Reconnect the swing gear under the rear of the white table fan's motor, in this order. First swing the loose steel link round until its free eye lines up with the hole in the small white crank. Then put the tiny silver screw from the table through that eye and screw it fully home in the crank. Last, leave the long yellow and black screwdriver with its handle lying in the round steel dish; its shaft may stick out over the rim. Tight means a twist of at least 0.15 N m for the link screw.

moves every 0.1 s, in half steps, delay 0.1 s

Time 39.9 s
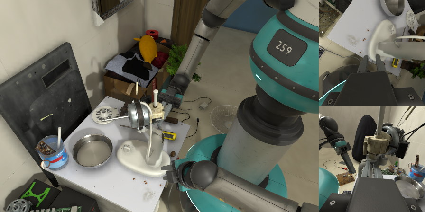C545 R499636368462507408407500538008e544570439 L508664340467582547479445581020e577590273

R499498499499464501500
R499498499500464500500
R499498499500464500500
R497498497499466501500
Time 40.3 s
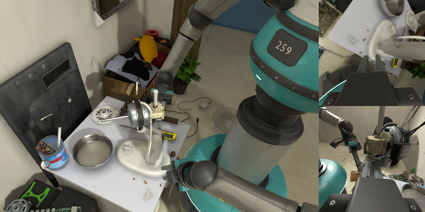C545 R499636368490507401401500510008e533571436 L508664340467582547479445581020e577590273

R497498497499478501500
R497498497500494500510
R497498497500500500507
hold
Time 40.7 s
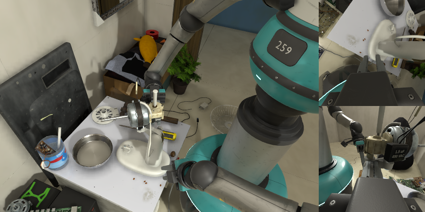C545 R499636368507507400400500493012e527572433 L508664340467582547479445581020e577590273

hold
R503502500500506500500
R501502501499530501500
R500500503497554500500
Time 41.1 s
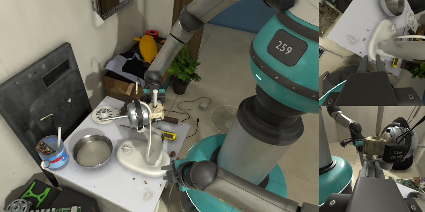C545 R499636368505507400400500495015e527572433 L508664340467582547479445581020e577590273

R500500503499566499500
R498500504501570499500
R498500504501570499500
R499500501500568500500
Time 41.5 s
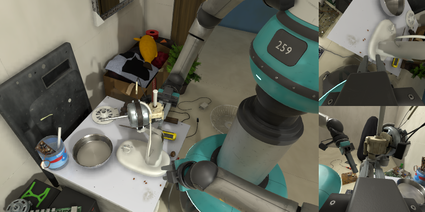C545 R499636369461507408408500539015e545571439 L508664340467582547479445581020e577590273

R499500501500568500500
R499502501500566500500
R497500500500556500500
R494500500500540500485
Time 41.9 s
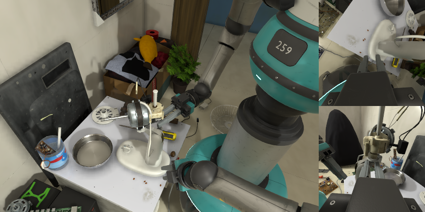C545 R498636369422507438438500578015e570574431 L508664340467582547479445581020e577590273

R497500500500520500500
R499500499500506500500
hold
R500500500500498500500
